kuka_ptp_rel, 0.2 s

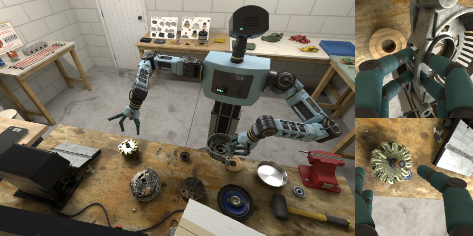R joints 93 98 -98 122 57 -69 92, 454 -480 201, 46 -29 -84, 36 -80 48, 67, tips 18 -71 129, 19 12 134, -19 93 114, -19 -70 129. L joints 49 53 -53 129 -98 87 -26, 365 102 175, -1 -37 -93, -4 -93 37, 0, tips 18 8 131, 19 -8 130, -19 -8 130, -19 8 131. Torso joints 825. Base. Camera 932 42 885, -66 -29 -69, -38 93 -3

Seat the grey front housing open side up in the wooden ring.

R: PTP_REL {A1 0.02, A2 0.04, A3 0.03, A4 0.14, A5 -0.03, A6 -0.09, A7 0.06}
R: GRIP(73.9)
R: SET_thumb({thumb_x 0.0, thumb_y 17.0, thumb_z 2.0})
R: SET_index({index_x 0.0, index_y 24.1, index_z -3.0})
R: SET_middle({middle_x 0.0, middle_y -38.8, middle_z 16.9})
R: SET_ring({ring_x 0.0, ring_y 16.1, ring_z 1.6})
L: PTP_REL {A1 -3.47, A2 5.36, A3 1.43, A4 0.82, A5 1.69, A6 -3.36, A7 -4.21}
L: SET_index({index_x 0.0, index_y 0.0, index_z 0.5})
L: SET_ring({ring_x 0.0, ring_y 0.0, ring_z -1.0})
